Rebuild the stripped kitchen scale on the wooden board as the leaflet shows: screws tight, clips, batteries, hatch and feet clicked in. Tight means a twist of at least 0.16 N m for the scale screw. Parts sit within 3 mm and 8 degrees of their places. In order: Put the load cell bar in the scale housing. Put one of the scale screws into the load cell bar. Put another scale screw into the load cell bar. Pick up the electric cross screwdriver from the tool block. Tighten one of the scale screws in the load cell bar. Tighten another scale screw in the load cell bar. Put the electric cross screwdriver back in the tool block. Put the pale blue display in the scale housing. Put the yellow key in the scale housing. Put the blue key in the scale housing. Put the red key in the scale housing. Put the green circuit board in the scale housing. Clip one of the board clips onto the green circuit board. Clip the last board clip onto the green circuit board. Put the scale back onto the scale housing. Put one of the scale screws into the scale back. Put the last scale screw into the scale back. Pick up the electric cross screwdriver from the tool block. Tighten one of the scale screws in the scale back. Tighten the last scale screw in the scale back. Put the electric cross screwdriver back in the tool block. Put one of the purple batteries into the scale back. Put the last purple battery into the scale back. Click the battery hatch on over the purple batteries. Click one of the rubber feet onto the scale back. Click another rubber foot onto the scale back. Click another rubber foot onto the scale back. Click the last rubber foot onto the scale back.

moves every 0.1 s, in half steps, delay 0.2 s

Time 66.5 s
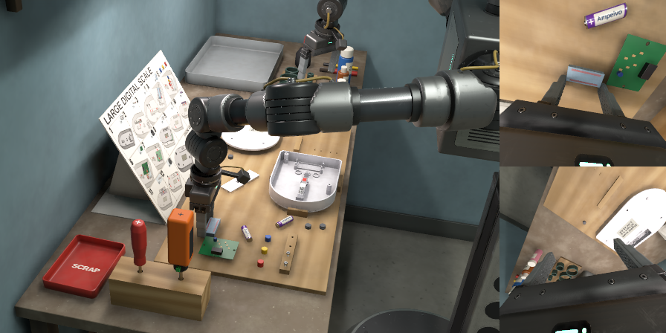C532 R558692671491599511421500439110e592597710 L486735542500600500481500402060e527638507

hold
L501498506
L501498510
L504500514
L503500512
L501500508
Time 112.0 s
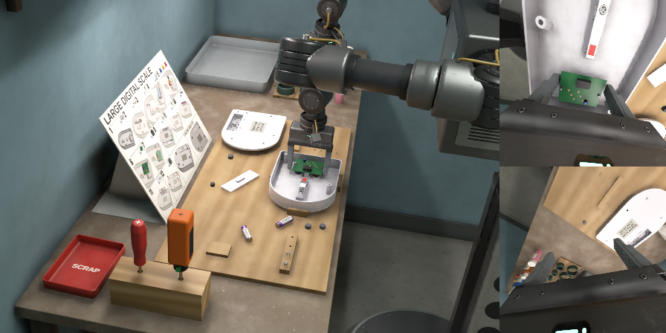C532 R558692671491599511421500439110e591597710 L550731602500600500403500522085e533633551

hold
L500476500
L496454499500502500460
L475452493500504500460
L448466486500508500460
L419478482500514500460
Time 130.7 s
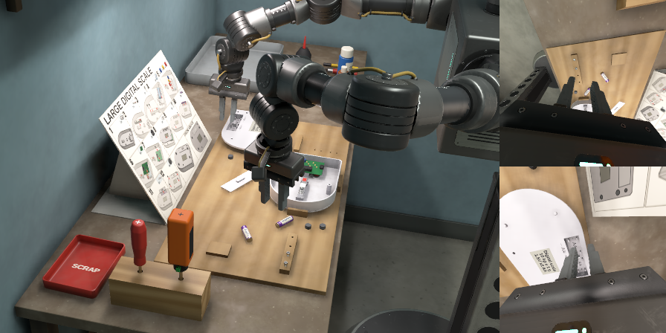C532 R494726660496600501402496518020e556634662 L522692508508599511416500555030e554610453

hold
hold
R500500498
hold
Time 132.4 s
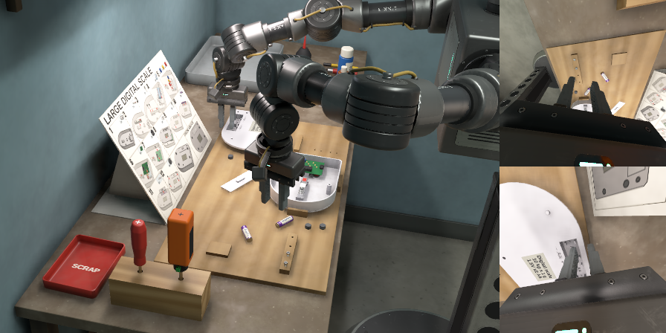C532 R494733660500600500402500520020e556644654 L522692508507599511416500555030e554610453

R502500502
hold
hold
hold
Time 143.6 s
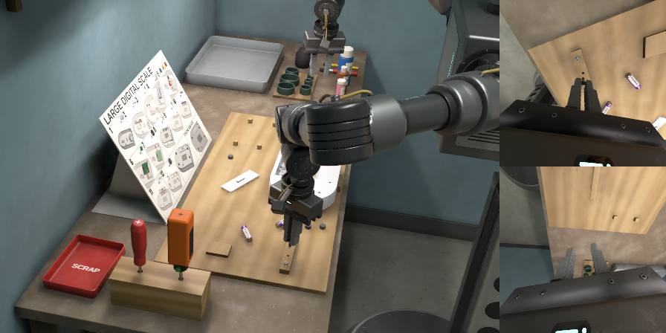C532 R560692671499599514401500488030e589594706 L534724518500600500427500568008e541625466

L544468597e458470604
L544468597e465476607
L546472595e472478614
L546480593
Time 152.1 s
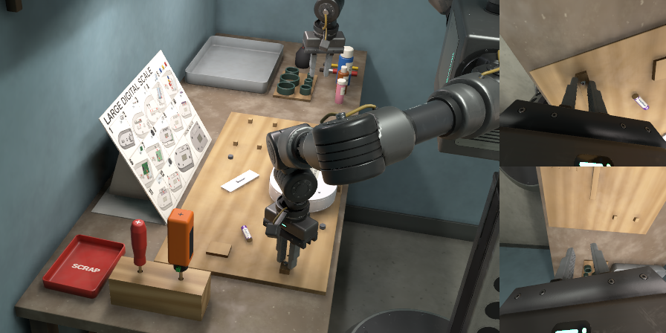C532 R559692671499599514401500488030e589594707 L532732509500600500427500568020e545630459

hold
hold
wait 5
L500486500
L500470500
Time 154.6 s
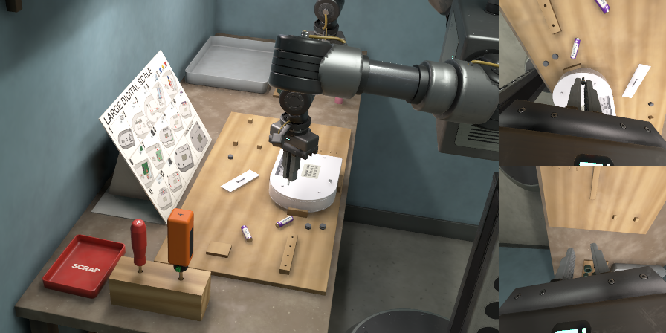C532 R559692671499599514401500488030e589594706 L535711565500600500427500568008e528616511

L505504608
L507506608
L507506606
L504508600
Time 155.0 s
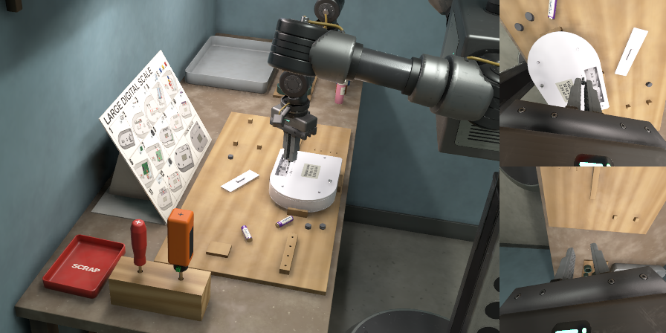C532 R559692671499599514401500488030e589594706 L536712588501600500427501568008e529617534

L505512588
L502516568
L502514546
L501512526
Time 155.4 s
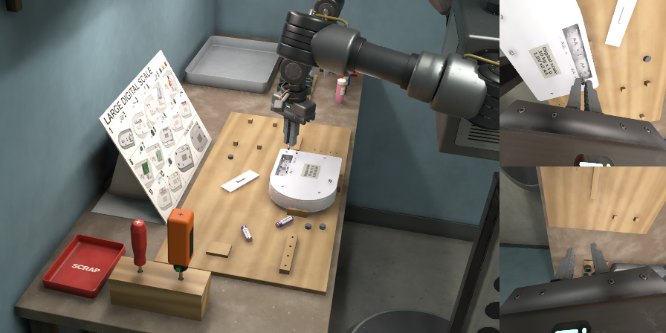C532 R559692671499599514401500488030e589594706 L537714609501600500427501568008e535621553

L499514510
L500518502
L500514500
hold
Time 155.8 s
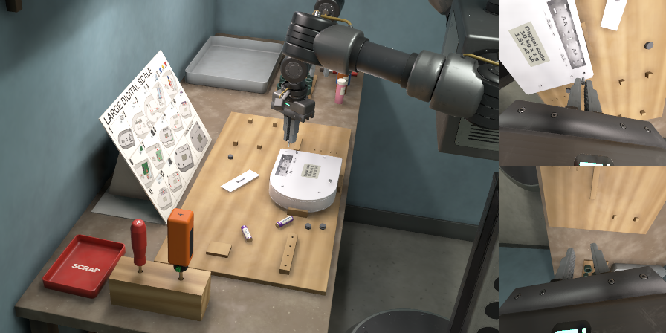C532 R560692671499599514401500488030e589594706 L538717616500600500427500568008e538624560

hold
hold
hold
hold
hold
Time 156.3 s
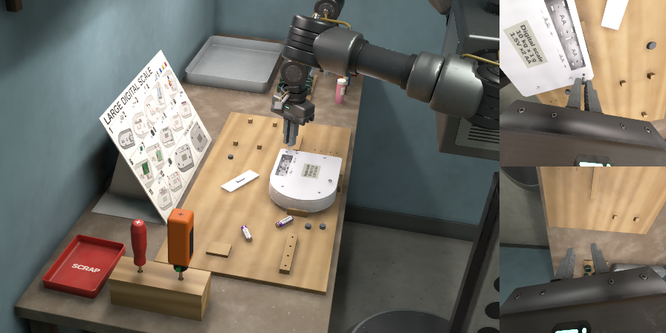C532 R560692671499599514401500488030e589594707 L538719616500600500427500568008e538625560

L498500496
L495502493
L495504493
hold
L500504500
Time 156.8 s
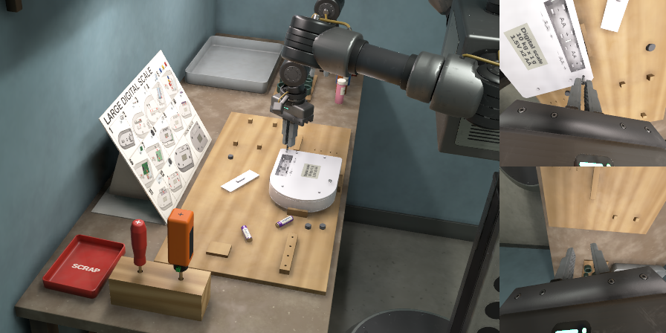C532 R560692671499599514401500488030e589594707 L537719615500600500427500568008e537625560

L500504502
L502506500
L500504500
L500504500
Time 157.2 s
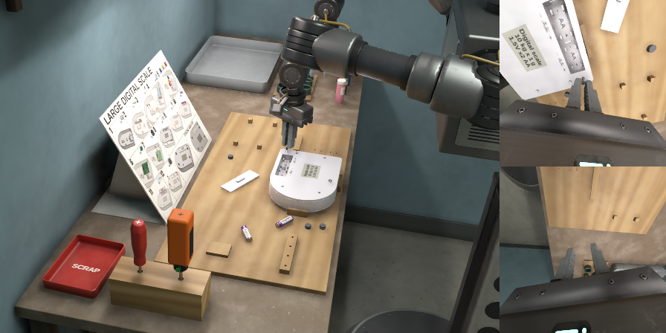C532 R560692671499599514401500488030e589594707 L537720615500600500427500568008e537626560

hold
hold
hold
L500506498
L500514498e502504504
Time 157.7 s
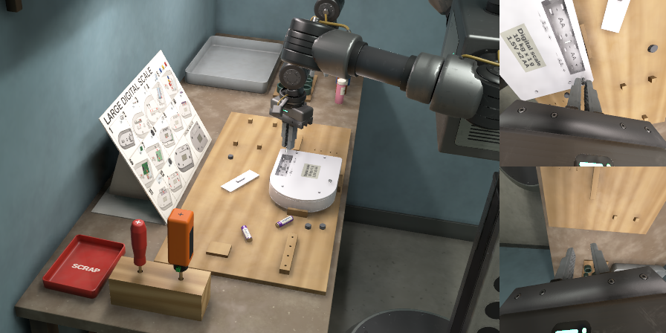C532 R559692671499599514401500488030e589594707 L537721615500600500427500568008e537626560

L500516498
L502512500
hold
hold
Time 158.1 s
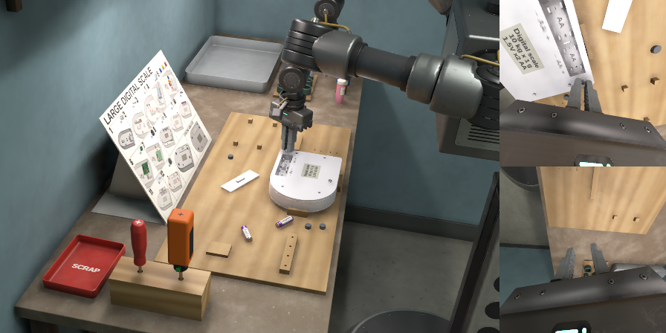C532 R559692671499599514401500488030e589594707 L537724615500600500427500568008e538627560

hold
L502502498500500500514
L502500498500500500507
hold
hold
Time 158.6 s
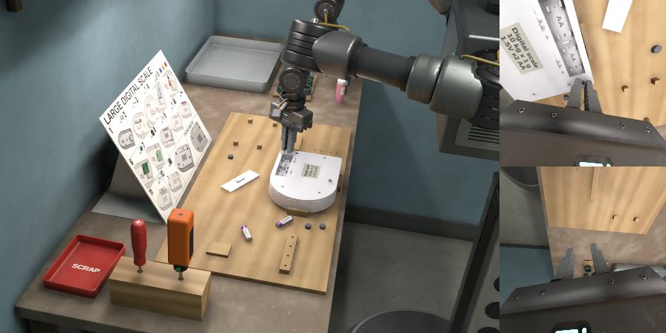C532 R559692671499599514401500488030e589594707 L537724615500600500427500568008e537628560

L500500500
hold
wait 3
L500488500
L500474496500498500540
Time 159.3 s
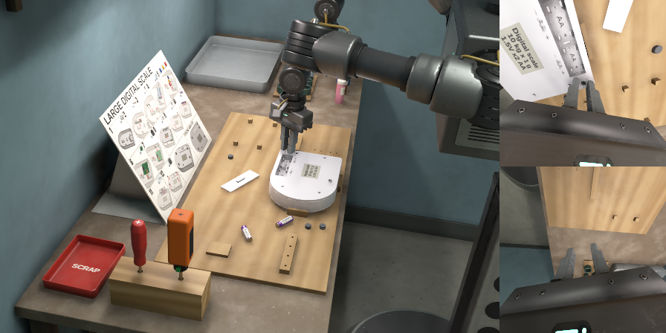C532 R559692671499599514401500488030e589594707 L537724615500600500427500568015e537628560

L491466473502488498540
L481464446503476496540
L474462421507464495540
L468460403509458495528
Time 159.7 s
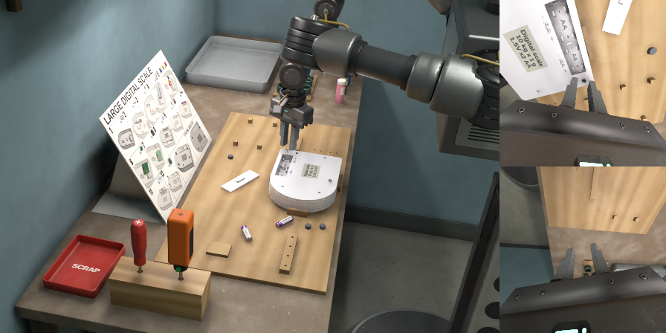C532 R560692671499599514401500488030e589594707 L536720613500600501425500566027e536625557

L465458398509456495500e469480365
L465458398509454495500e482476367
L468458401511454495500
L466460401512454497500
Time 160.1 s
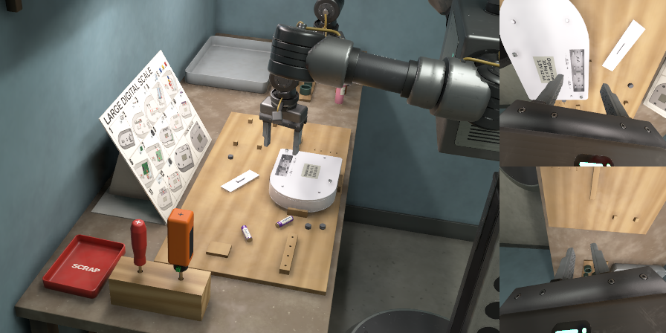C532 R559692671499599514401500488030e589594707 L530711595503600507409499541070e528621533

L463462400510454497500
L463462400510454497500
L463462398512454499500e529488377
L463462400512454501500e538486380
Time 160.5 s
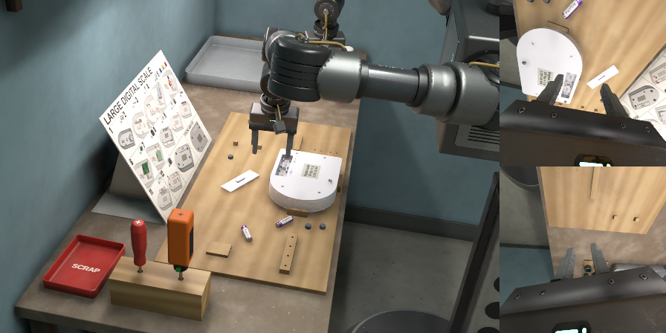C532 R560692671499599514401500488030e589595707 L522703574501599516400500508070e528618504

L463464398510454503500
L463464400510454503500
L461464398511454505500
L461466398509454505500
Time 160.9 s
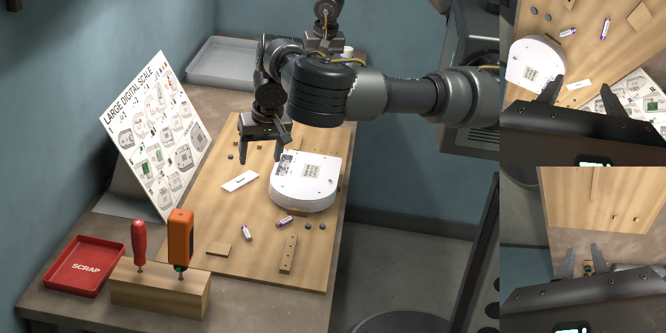C532 R559692671499599514401500488030e589594707 L514695552494597524403500474070e536616478

L461466396509454505500
L461466398509454507500e558500428
L459468398509454509500e558500434
L459468396507454509500e555500443
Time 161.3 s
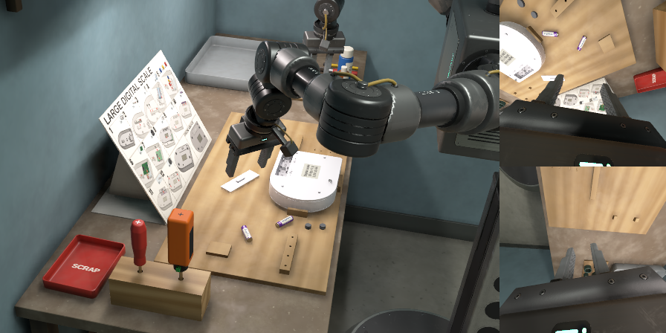C532 R559692671499599514401500488030e589594707 L506687530482595527417500443070e547617459

L461470394505454507500
L461470394505454509500
L461470394505454509500
L463472400505456509500
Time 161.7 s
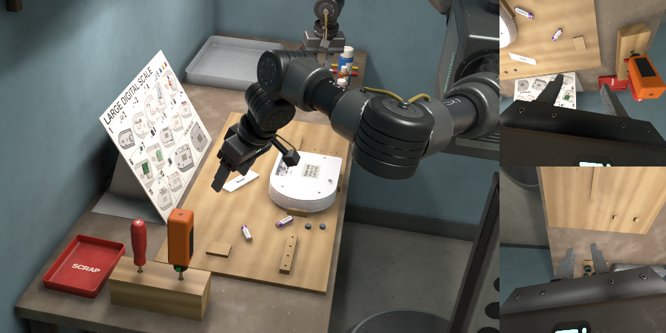C532 R560692671499599514401500488030e589594707 L497680508467591524441500419070e559617446

L467476411503462510500
L475482429501470508500
L482486454499480506500
L489492473499486504500
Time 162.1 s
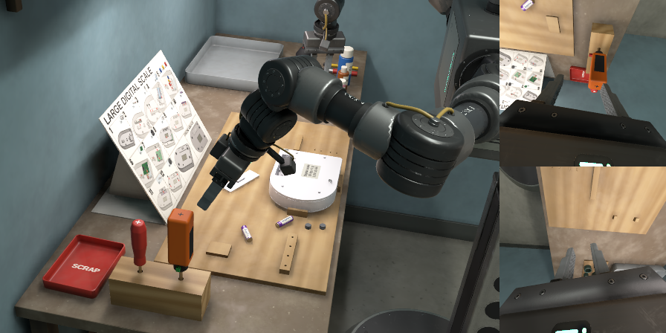C532 R560692671499599514401500488030e589594707 L490675487455588515469501405070e567619439

L495500489
L500508496
hold
hold
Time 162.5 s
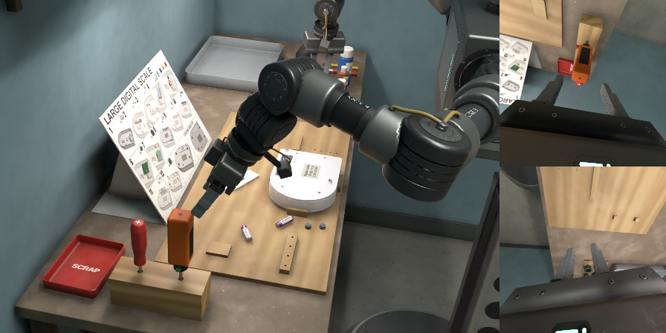C532 R559692671499599514401500488030e589594707 L487673480451587510480500402070e569619438

hold
hold
hold
L485526506e493500505
L471552510
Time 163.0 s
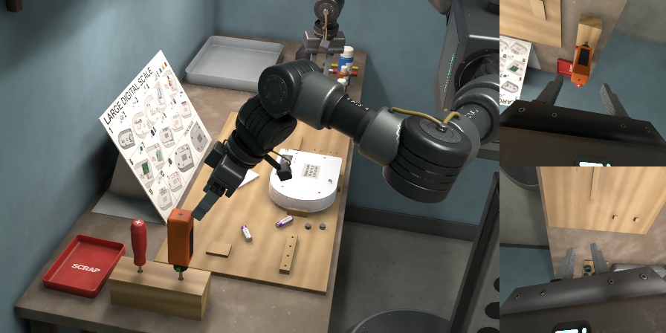C532 R559692671499599514401500488030e589594707 L487674480451587510480500402070e569620438

L465564510
L463564511
L465564508
L467562506
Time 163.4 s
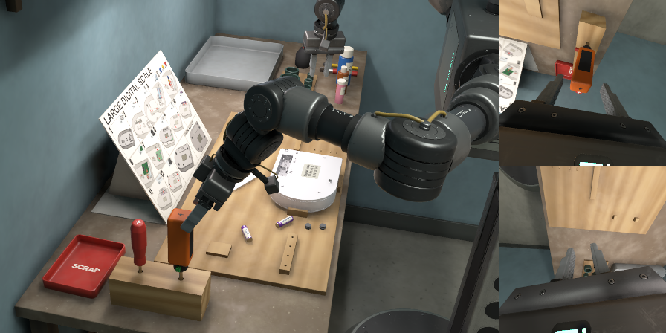C532 R560692671499599514401500488030e589594706 L482682482451587510479500402070e566621440

L472552505
L478538505
L488522503
hold
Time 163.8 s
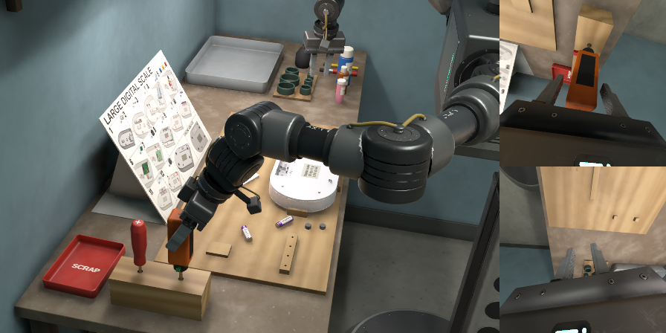C532 R559692671499599514401500488030e589594707 L474696483451587510479500402070e560626444

hold
L502498500500500500460
L500498500500500500460
L500500500500500500460
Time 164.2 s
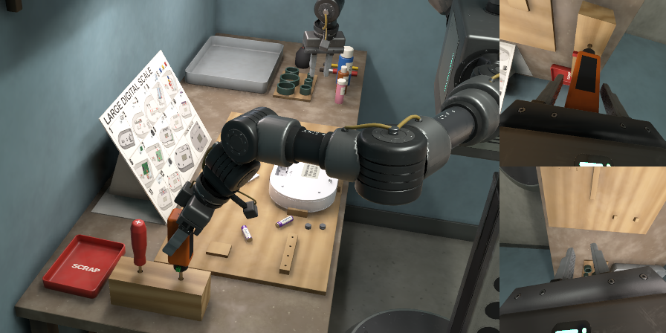C532 R560692671499599514401500488030e589594707 L474698483451587510479500402070e559627445

L500500500500500500460
L502500500500500500460
L502500502500500500490
L502500502502500500490
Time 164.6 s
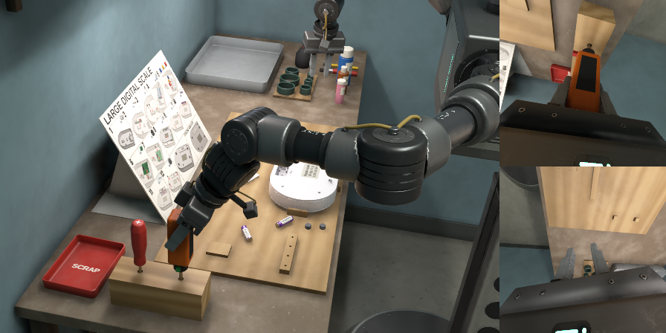C532 R559692671499599514401500488030e589594707 L473698483451587510480499402042e559627445

L500500502502500500490
hold
hold
hold
hold
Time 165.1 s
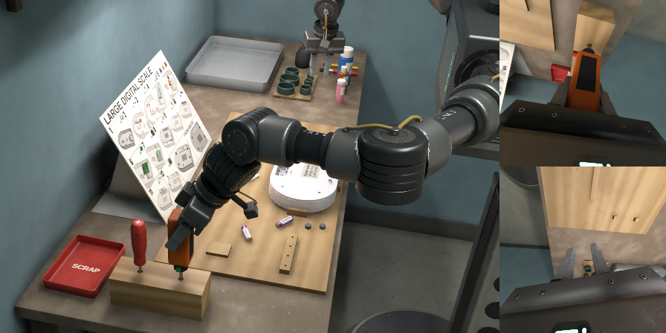C532 R559692671499599514401500488030e589594707 L474698483451587510480499402042e559627445

L500474502
L500448502e504470500
L500430502e502464502
L502428502
L502430502
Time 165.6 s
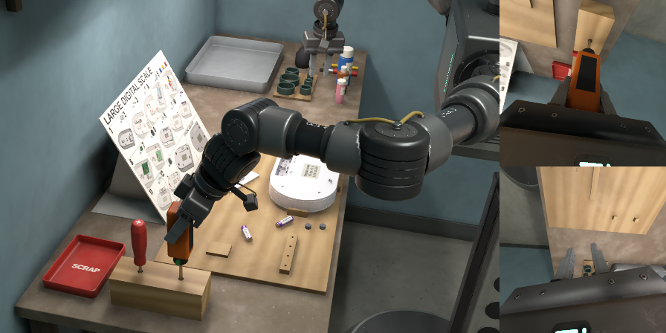C532 R559692671499599514401501488030e589594706 L473694483451587510479500402042e559624445

L505436505500502500500
L519456524500514500500
L540476549500528500500
L561488573500542500500
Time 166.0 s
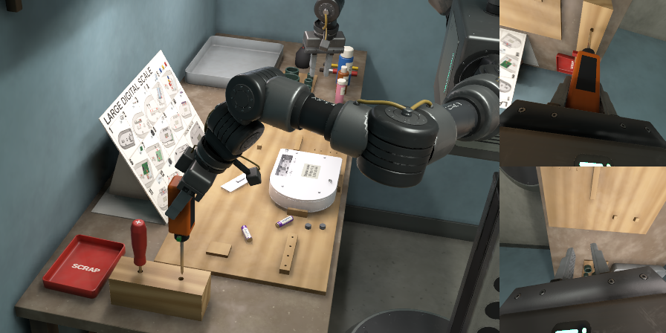C532 R559692671499599514401500488030e589594707 L474678484451587511478500402042e560619445

L575486587500550500500
L582486595500554500500
L583486597500556500500e506490497
L582488595502556498500e500488502
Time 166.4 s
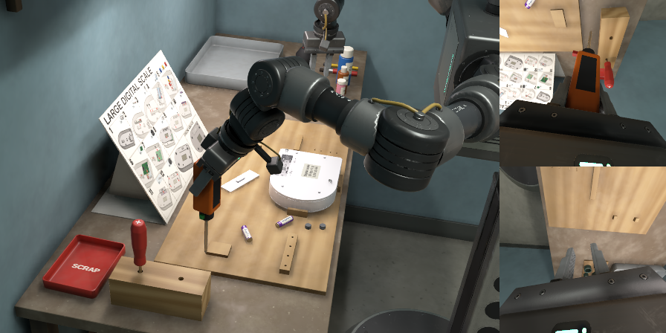C532 R559692671499599514401500488030e589595706 L488676500457587525449499414042e563618443

L582490595502556498500e493490507
L585490596500556500500e485492512
L586492596500556500500e478488521
L586492594500556500500e475486523
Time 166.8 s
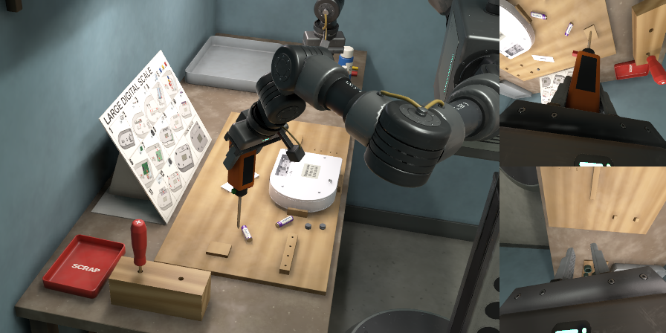C532 R559692671499599514401500488030e589594706 L502674517468587538423500437042e563617443

L584492592502556500500e468488534
L584494590502556498500e463484541
L586496590500556498500
L586496590500556500500
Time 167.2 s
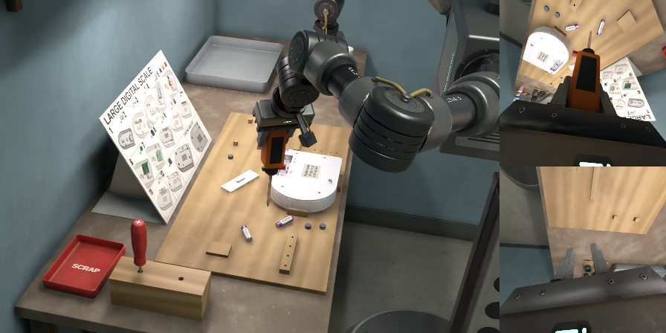C532 R559692671499599514401500488030e589594706 L522672539488587548403499477042e557614448

L586498592502556500500
L588500592502556500500
L586502588500554500500e447482589
L583504586500554498500e448482599
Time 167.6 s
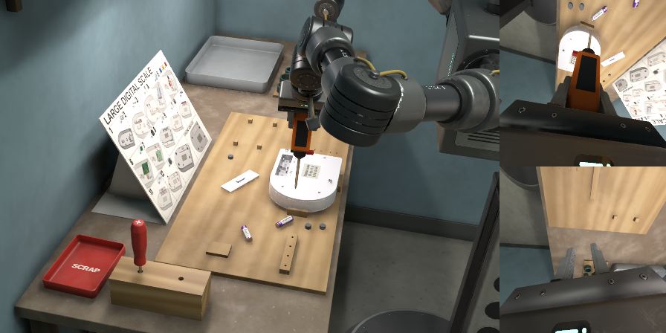C532 R559692671499599514401500488030e589594706 L538672555506587549401500512042e547611460

L581506583500552498500e453486605
L569510572502546500500
L557512557502538500500
L539512537500524500500
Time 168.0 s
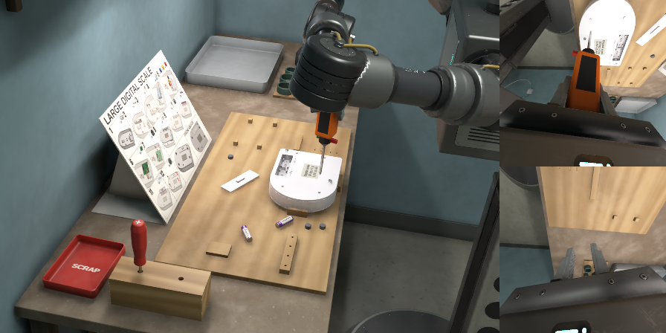C532 R559692671499599514401500488030e589594706 L557674575526587542415500553042e536608481

L523510521500514500500
L511516509
L504522501
L502520498
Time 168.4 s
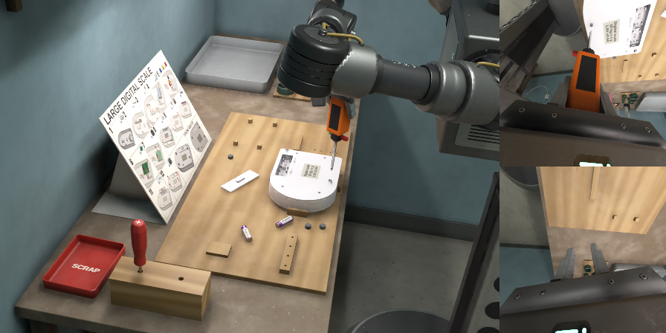C532 R559692671499599514401500488030e589594706 L565677583533587537425500566042e532609495

L500512500
L500506500
L500500500
hold
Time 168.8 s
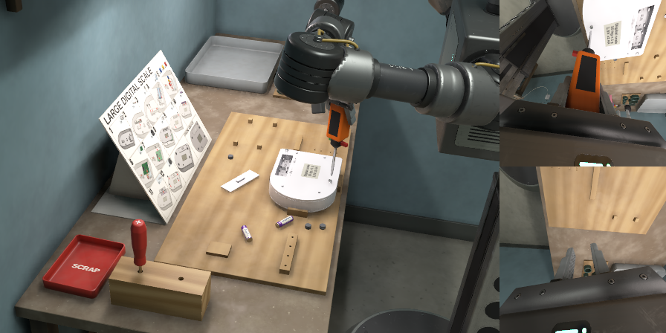C532 R559692671499599514401500488030e589594706 L565681583533587537425500566042e531612496

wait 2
L498502498
L496506497500502500500
L498510496
L500510498
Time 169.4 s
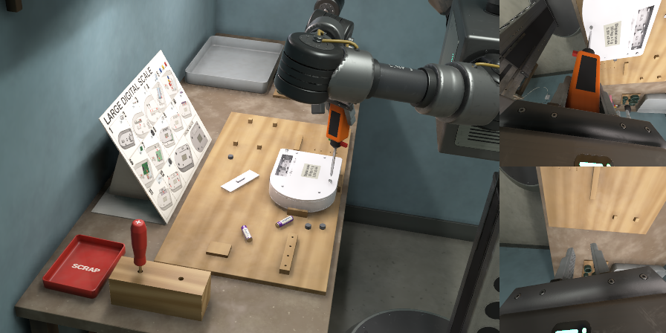C532 R559692671499599514401500488030e589594707 L565681583533587537425500566042e531612496

L500510498
L500508500
L500508500
L500512500
